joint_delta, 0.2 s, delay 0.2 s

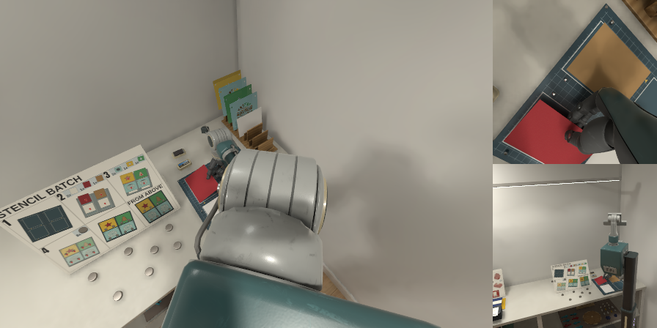R joints -5 14 47 86 23 -95 83, 316 -450 35, 44 58 -68, -44 -52 -73, 0, tips 15 39 125, 24 54 126, 6 54 125, -10 43 56, -22 42 51. Torso joints 877. Base. Head -77 57. Camera 67 -74 786, 13 -53 -84, -97 -23 0

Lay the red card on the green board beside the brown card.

R500500499500499500500513t500494500i500507500m500506500r500499504l500499504 B500500500
